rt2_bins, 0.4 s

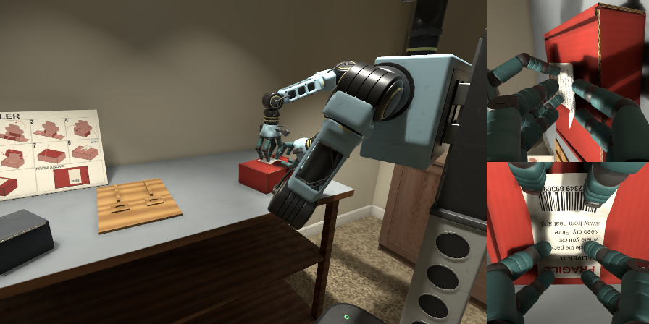R 508 -13 95, 1 0 -100, 1 100 0, 32, tips 19 -25 131, 19 24 131, -19 23 131, -19 -23 131. L 419 -11 110, 84 -17 -51, -50 10 -86, 13, tips 19 12 131, 19 -17 131, -19 -18 131, -19 16 132. Base. Camera -123 757 385, 68 -67 -30, -70 -72 2

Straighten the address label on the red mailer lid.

0 128 128 128 128 128 128 181 128 128 128 128 128 128 128 130 128 128 126 128 123 128 126 128 128 128 220 128 129 128 128 127 128 128 128 128 128 128 128 128 128 128
